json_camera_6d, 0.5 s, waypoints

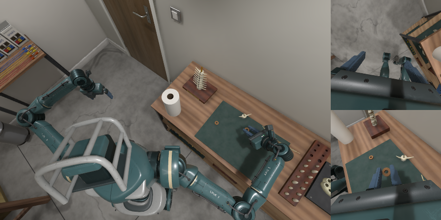R 447 106 865, -25 -36 90, 87 -49 5, 23. L -374 -76 934, 14 36 92, 99 -2 -14, 110. Base. Camera 1032, -14 -36 -92
{"right": {"position": [0.447, 0.106, 0.865], "rotation": [-0.419, -0.799, -0.432, 0.873, -0.486, 0.052], "gripper": 0.023}, "left": {"position": [-0.374, -0.076, 0.934], "rotation": [0.035, -0.931, 0.362, 0.989, -0.019, -0.145], "gripper": 0.110}, "base": [0.000, 0.000, 0.000]}

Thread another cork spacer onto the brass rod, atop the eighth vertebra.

{"right": {"position": [0.387, 0.001, 0.834], "rotation": [-0.318, -0.843, -0.434, 0.937, -0.349, -0.007], "gripper": 0.017}, "left": {"position": [-0.374, -0.076, 0.934], "rotation": [0.035, -0.931, 0.362, 0.989, -0.019, -0.145], "gripper": 0.110}, "base": [0.000, 0.000, 0.000]}
